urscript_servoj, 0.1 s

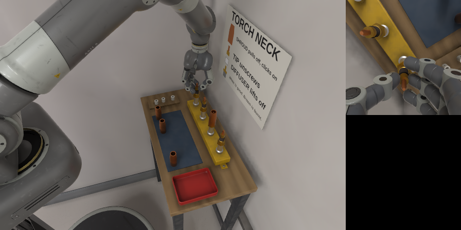R joints 15 57 27 79 -46 60 -110, 710 24 1004, 0 -1 -100, -41 91 0, 10, tips 0 -17 176, 30 9 176, 0 17 179, -30 11 176. Torso joints 936. Base. Camera 126 -442 1611, 47 50 -73, 71 -71 -3
servoj([0.2578, 0.9978, 0.4723, 1.3799, -0.8006, 1.0425, -1.9154])
rq_move(238)
set_thumb([0.000, -0.017, 0.176])
set_index([0.030, 0.009, 0.176])
set_middle([0.000, 0.017, 0.179])
set_ring([-0.030, 0.011, 0.176])
set_torso([0.936])
set_base([0.000, 0.000, 0.0000])

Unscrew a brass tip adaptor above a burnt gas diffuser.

servoj([0.3231, 1.0277, 0.5835, 1.3861, -0.9334, 1.0780, -2.2677])
rq_move(255)
set_thumb([0.000, -0.007, 0.171])
set_middle([0.000, 0.007, 0.175])
set_ring([-0.030, 0.012, 0.176])
set_base([0.000, 0.000, -0.0002])
